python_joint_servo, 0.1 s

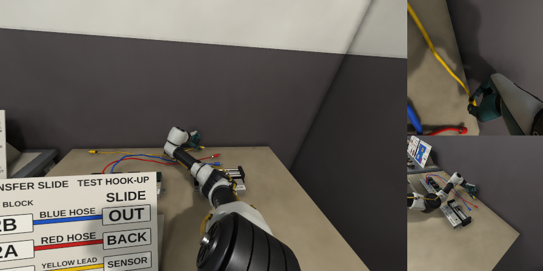R joints 24 53 63 -7 -83 23, 332 -768 42, -61 -38 -69, 54 -84 0, 4, tips 16 33 124, 16 59 125, 7 44 64, -10 41 57, -21 41 52. Torso joints 300. Base. Head -67 29. Camera 62 -90 562, 30 -80 -52, -92 -38 6
arm.servo_j([0.414, 0.918, 1.102, -0.128, -1.454, 0.396])
arm.gripper.move(0.004)
arm.move_thumb(0.016, 0.033, 0.124)
arm.move_index(0.016, 0.059, 0.125)
arm.move_middle(0.007, 0.044, 0.064)
arm.move_ring(-0.010, 0.041, 0.057)
arm.move_little(-0.021, 0.041, 0.052)
torso.move(0.300)
base.move(0.000, 0.000, 0.000)
head.move(-1.176, 0.512)

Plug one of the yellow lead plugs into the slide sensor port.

arm.servo_j([0.409, 0.923, 1.114, -0.120, -1.465, 0.407])
arm.gripper.move(0.000)
arm.move_thumb(0.017, 0.045, 0.120)
arm.move_index(0.017, 0.047, 0.121)
arm.move_middle(0.007, 0.045, 0.063)
arm.move_ring(-0.010, 0.043, 0.056)
arm.move_little(-0.021, 0.042, 0.051)
head.move(-1.174, 0.512)
